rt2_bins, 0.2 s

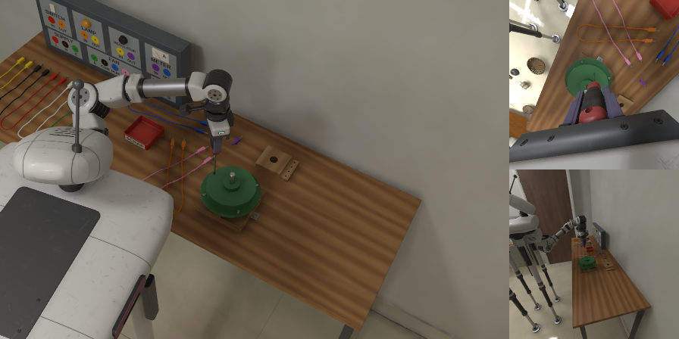R 608 -158 259, 0 0 -100, 83 56 0, 32. Base. Camera -461 -525 1569, 61 14 -78, 32 -94 8

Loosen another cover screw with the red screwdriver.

0 135 127 128 128 128 48 255 128 128 128
